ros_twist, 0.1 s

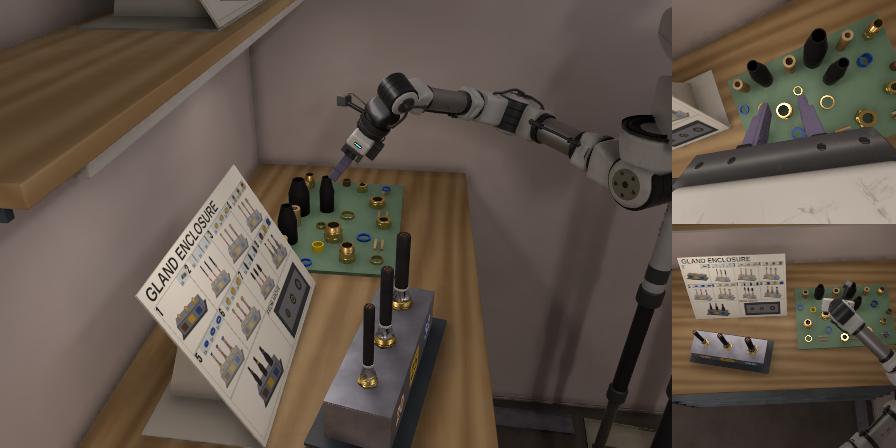R 852 -20 176, 57 -3 -82, -7 -100 -1, 38. Base. Camera 563 1127 708, 22 -84 -49, -97 -24 -1

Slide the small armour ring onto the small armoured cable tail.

twist: {linear: {x: 0.093, y: -0.068, z: -0.192}, angular: {x: -0.07, y: 0.08, z: -0.44}}
gripper: {position: 0.038}
cmd_vel: {linear: {x: 0.000, y: 0.000}, angular: {z: 0.00}}
